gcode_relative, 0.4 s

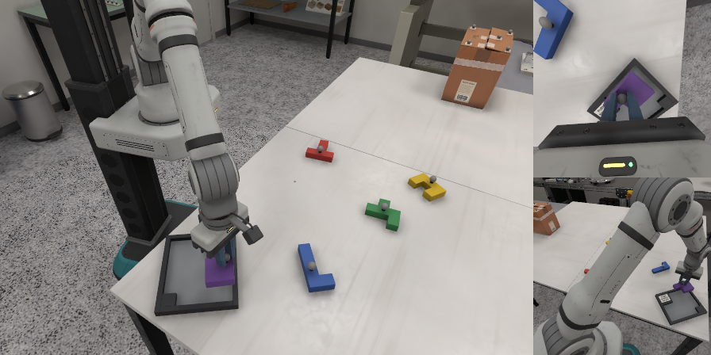R 416 -423 102, 0 2 -100, -36 -93 -2, 18. Base. Camera 609 -805 686, -20 73 -66, 96 27 1

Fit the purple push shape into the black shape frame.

G91 G1 X-2.8 Y-6.2 Z-23.9 A-0.2 B0.2 C-1.6 S9.9
